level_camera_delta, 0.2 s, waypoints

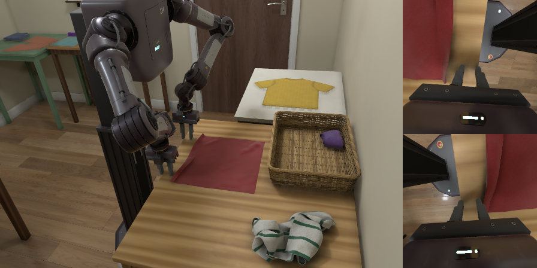R -197 798 979, 3 100 9, 96 0 -29, 30. L -124 798 1221, -3 99 -10, -96 0 29, 26. Base. Camera 820, -4 54 84, 100 8 0

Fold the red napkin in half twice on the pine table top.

R507475497500500500500 L509475497 B500500500
